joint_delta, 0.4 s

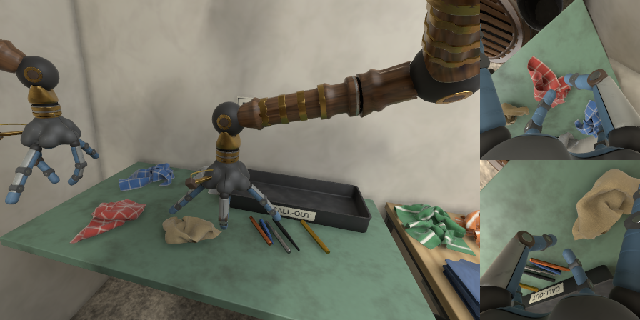R joints 31 72 -117 113 62 -74 77, 499 -29 85, 0 0 -100, 97 23 0, 23, tips 0 -21 179, 146 0 158, 0 21 179, -146 0 157. L joints 82 96 -127 129 69 -58 -28, 427 437 158, 0 0 -100, -18 98 0, 29, tips 0 25 179, 146 0 157, 0 -24 179, -146 0 157. Torso joints 479. Base. Camera -42 -196 485, 90 22 -36, 26 -96 6

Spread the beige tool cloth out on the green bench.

R473460524440487490618501t500500500i500500500m500500500r500500500 L500500500501500500500499t500500500i500500500m500500500r499500499 B500500500
